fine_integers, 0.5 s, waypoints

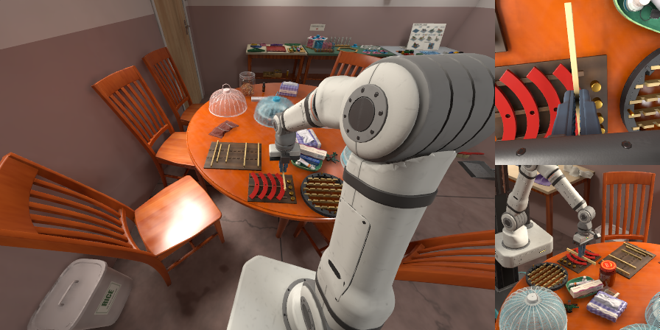R 486 149 80, 3 -11 -99, 21 -97 11, 5. Camera 0 171 597, 66 18 -73, 26 -96 0
48573,14921,7979,30128,3233,226,471

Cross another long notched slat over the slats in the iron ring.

46334,-120,7659,29382,3179,350,0
